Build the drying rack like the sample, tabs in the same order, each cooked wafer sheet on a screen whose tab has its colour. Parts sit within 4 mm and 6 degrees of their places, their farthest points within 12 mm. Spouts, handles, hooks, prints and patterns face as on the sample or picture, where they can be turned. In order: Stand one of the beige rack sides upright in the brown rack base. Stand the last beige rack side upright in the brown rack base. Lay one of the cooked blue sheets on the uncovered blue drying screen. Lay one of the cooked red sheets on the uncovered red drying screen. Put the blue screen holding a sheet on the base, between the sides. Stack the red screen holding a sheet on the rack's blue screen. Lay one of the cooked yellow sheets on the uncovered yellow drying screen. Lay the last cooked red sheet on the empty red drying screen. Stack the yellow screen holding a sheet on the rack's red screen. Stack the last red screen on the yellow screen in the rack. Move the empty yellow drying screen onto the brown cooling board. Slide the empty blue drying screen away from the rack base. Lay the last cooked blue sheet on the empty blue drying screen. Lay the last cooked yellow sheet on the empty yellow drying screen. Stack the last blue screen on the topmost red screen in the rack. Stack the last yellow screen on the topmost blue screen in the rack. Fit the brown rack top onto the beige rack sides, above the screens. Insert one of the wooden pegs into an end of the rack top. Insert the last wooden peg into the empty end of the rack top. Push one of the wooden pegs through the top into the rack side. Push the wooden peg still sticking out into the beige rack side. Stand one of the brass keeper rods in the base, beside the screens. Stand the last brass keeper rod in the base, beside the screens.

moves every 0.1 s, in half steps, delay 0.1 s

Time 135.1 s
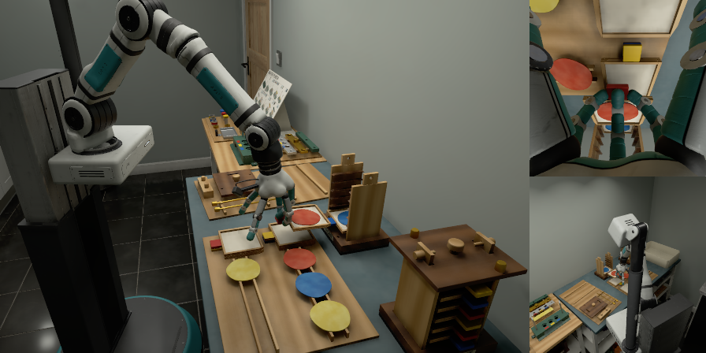C526 R508637469519598502563486576086t500375623i612464629m515516646r504494633l480491647e423511497

R518500505
hold
R498498499
hold
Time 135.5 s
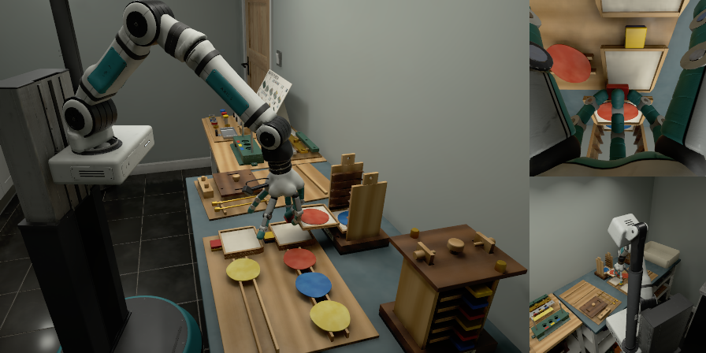C526 R513637469518598502563486576086t500375623i612464629m515516646r504494633l480491647e426513497

hold
R506500502502500494500
R514500503504500491500
R522498504
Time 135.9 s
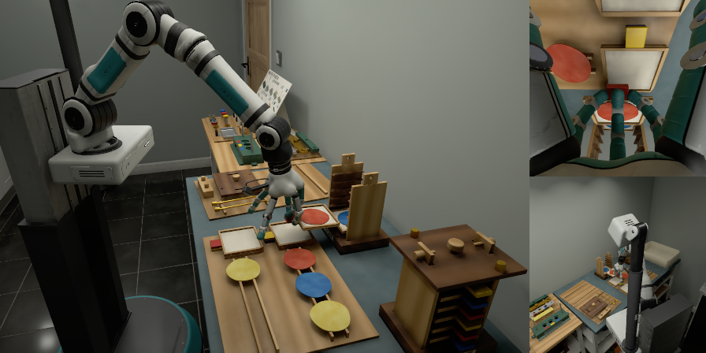C526 R514637470520598503563485576086t500375623i612464629m515516646r504494633l480491647e426513497

R528498506
R531498508
R533498508501500498500
R541498509
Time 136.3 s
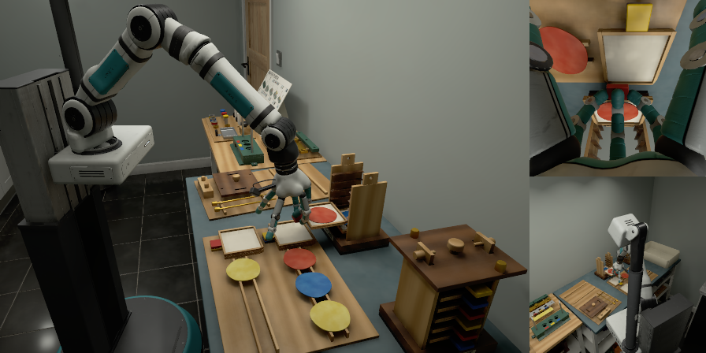C526 R520638471522597504563483576086t500375623i612464629m515516646r504494633l480491647e429516497

R551498513
R556498515
R558498516
R555498513
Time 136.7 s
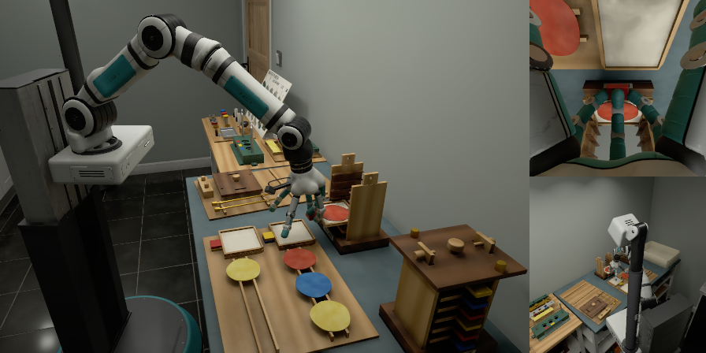C526 R531638474522597504563482576086t500375623i612464629m515516646r504494633l480491647e434522498

R547500512
R533502508
R518504505
R506502500
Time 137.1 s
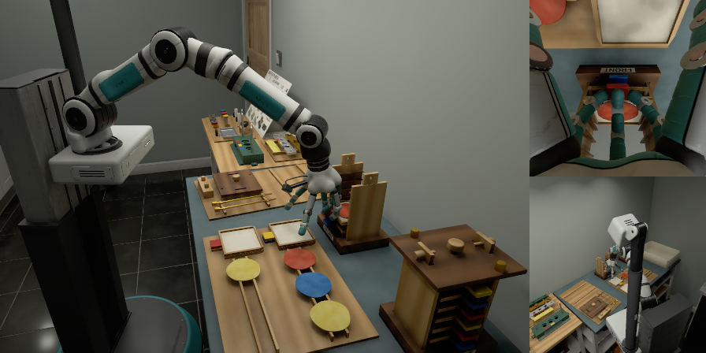C526 R541638477522597504563482576086t500375623i612464629m515516646r504494633l480491647e440529499

R500500500
hold
hold
Rm503504500r502497496l495499500
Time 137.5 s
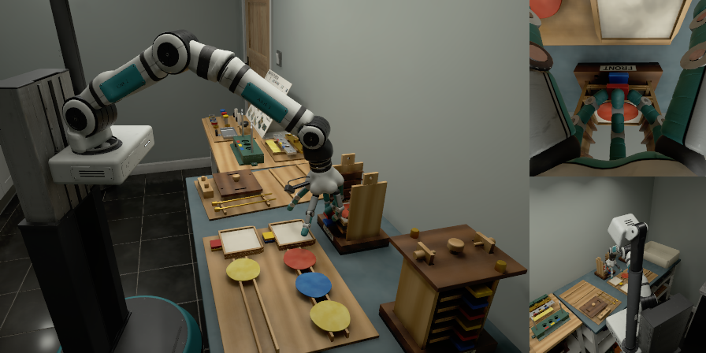C526 R542639477523597504563482576086t500375623i612464629m515516646r504494633l480491647e441531499

Rm505506499r503496493l493498499
Rm504506499r504495492l493498499
Rm504507500r501499498l492498500
Rm500503501r499501502l497500500
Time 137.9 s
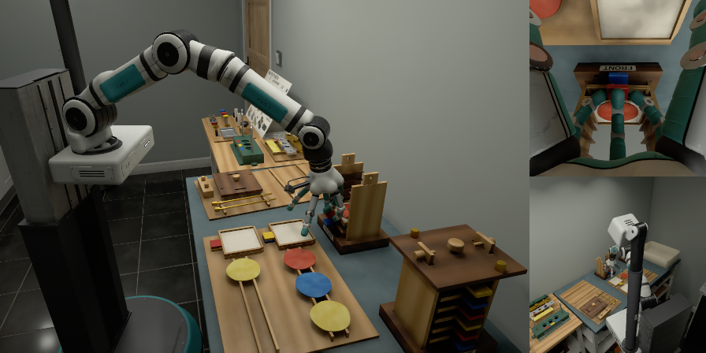C526 R542639477523597504563482576093t500375623i612464629m518520645r507491627l475490646e441530499

Rl500502500
Rm498499501
Rr499501501
hold
Rm499500500
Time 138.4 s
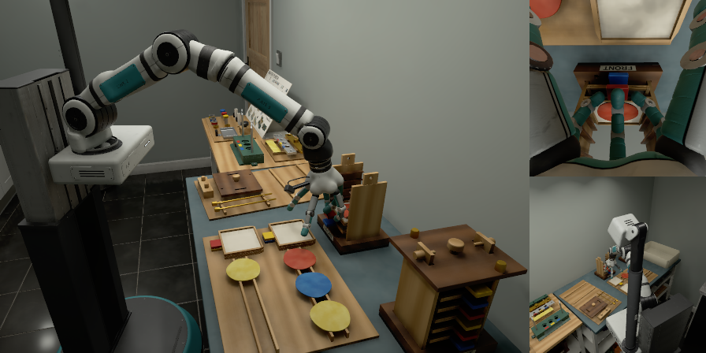C526 R542639477523597504563482576093t500375623i612464629m518523646r506492629l473491646e441530499

Rr500500501
hold
R496496499
R482486495
R469476492
R463468490
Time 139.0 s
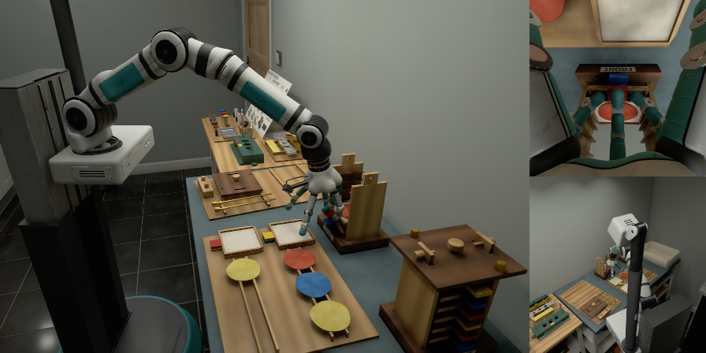C526 R541638476523597504563482576093t500375623i612464629m517523646r506492630l473491646e440529499

R467468492
R480480497
hold
hold
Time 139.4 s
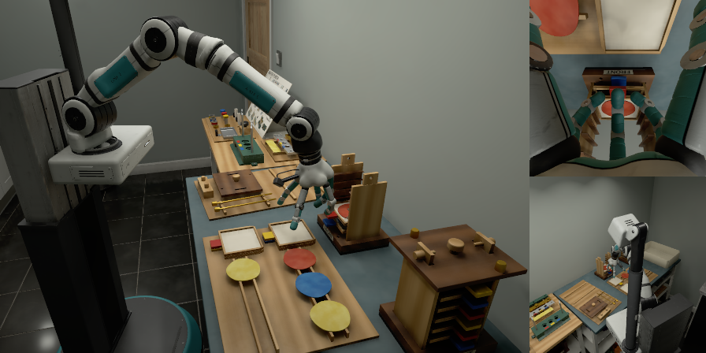C526 R535632475523597504563482576093t500375623i612464629m517523646r506492630l473491646e435522498

hold
R482500480499506502500t500524519i501499500m510515501r490514509l467490506
R462504460500514504500t500540524m513519500r468545517l414473483
R438508438501522509500t500539519r465548515
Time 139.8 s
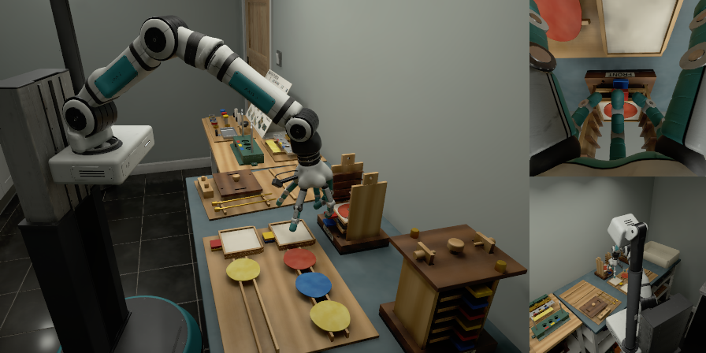C526 R533633472522598503565483574085t500387634i613463629m521529647r501498635l456486652e435522498

R421514422502528511500t500526507l448483476
R406516415501532513500t500515502
R396516415501536513500t500512500
R389518421501536513500t500511500
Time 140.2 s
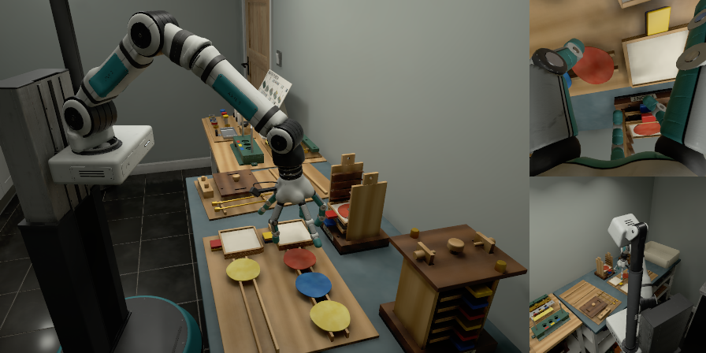C526 R515636456514599501581488558103t500423647i613463629m530542646r470541647l391465633e430519492

R389520427501536513500t500511500
R391526437501534515500t500511500
R399528446501532513500t500511500
R418524462501526509500t500511500
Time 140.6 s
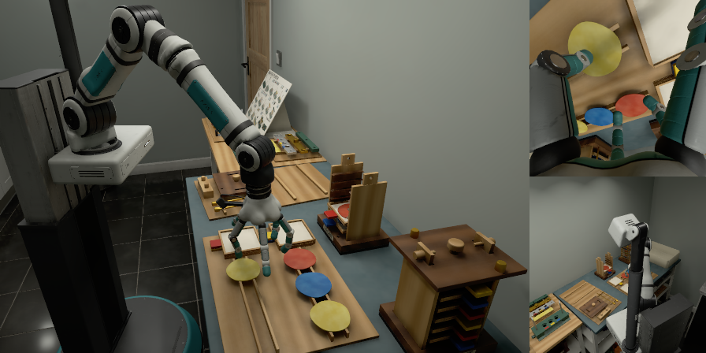C526 R492642440504600500594496535095t500437647i613463629m530542646r469542647l391465633e423516485

R443516476502518507500t500503500m498498500r502497500
R471506491t500512498i496501503m493490498r508489497l498499498
R490502498t500502500i500501500m501501500r500500499l496498496
Rt500502500i501500499r498503500l498499498
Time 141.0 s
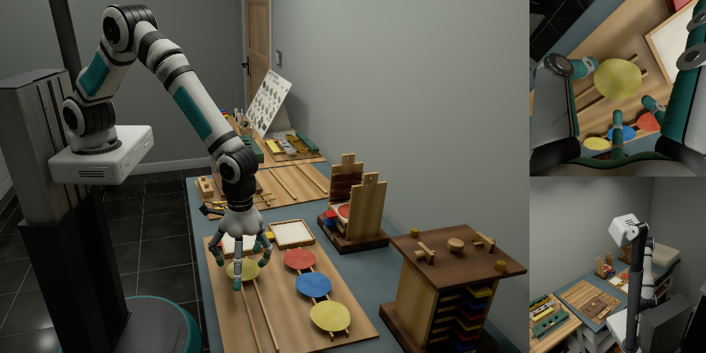C526 R482645436500600500597499524079t500449646i611464631m527537646r473537646l392465633e419515481

hold
R497500501l496499496
R499512502l496499496
R499524502l497499498
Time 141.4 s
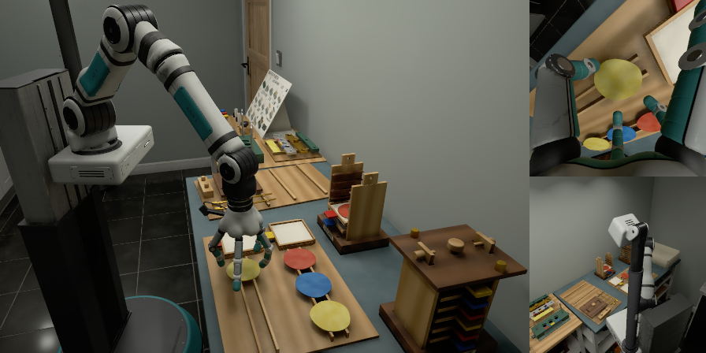C526 R482645435500600500597500524088t500448646i613464629m531542646r470541646l392465633e420515481

R499526502
R498522499498500499500l496499496
R497512501
hold
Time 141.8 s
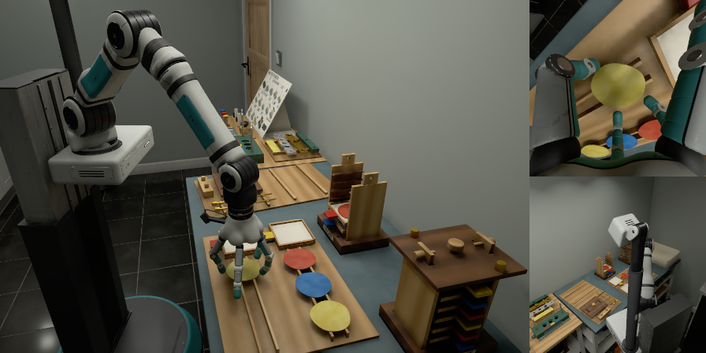C526 R482651435500600500597500524088t500448646i613463629m531542646r470542646l389464630e422518480

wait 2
Rt500502500m499499500r501499500
Rt500505500m497496500r503496500
Rt500508500m495493500r505493500
Rt500510500m494491500r506491500
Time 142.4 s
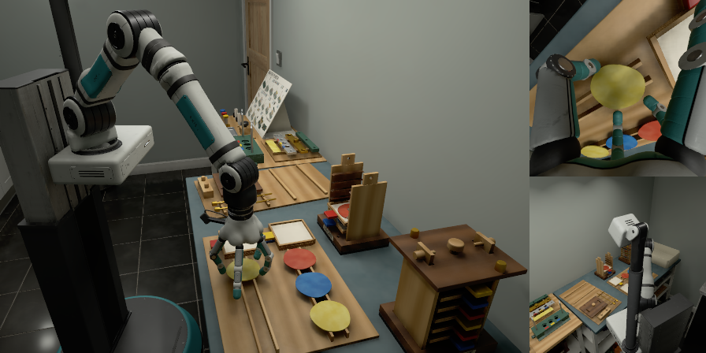C526 R482651436500600500597500524085t500450646i613463629m530541646r470541646l387463629e422518480

Rt500511500m493491500r506491500
Rt500503500i499500501m498498500r502498500l501500501
Rt500504499i495502505m498497499r503497499l505502505
Rt500504498i494502505l506502505
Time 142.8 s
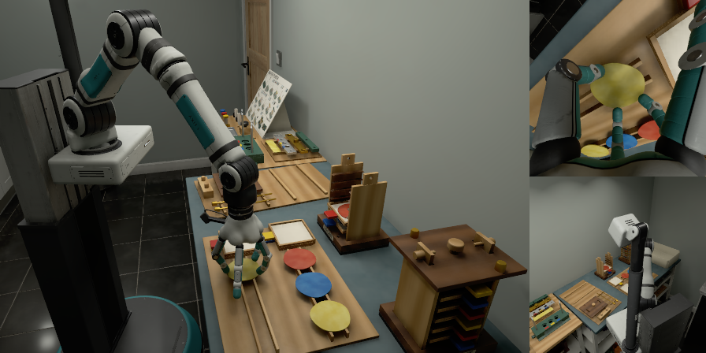C526 R482651436500600499597500524070t500458647i613463629m525535647r474535647l387463629e422518480

Ri494502505l506502505
Ri494502505l506502505
Ri494502505l506502505
Ri494502504l506502504
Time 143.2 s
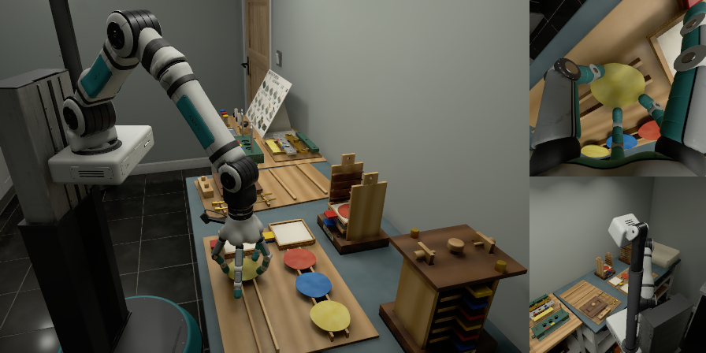C526 R482651436500600499597500524070t500457646i606466635m525535647r474535647l394466635e422518480

R497496501i494502504l506502504
R499478502
R506458507i495502503l505502503
R529458535501500503500
